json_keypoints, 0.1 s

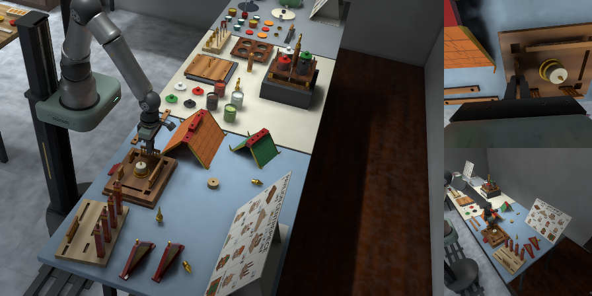R 428 -150 954, 0 0 -100, 3 -100 0, 7. Base. Camera 990 -1351 2149, -17 73 -66, 95 31 10
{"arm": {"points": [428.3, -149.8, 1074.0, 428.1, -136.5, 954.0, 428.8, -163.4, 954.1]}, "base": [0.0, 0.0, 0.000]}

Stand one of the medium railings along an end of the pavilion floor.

{"arm": {"points": [428.2, -149.6, 1065.8, 428.1, -139.7, 945.8, 428.6, -159.7, 945.8]}}
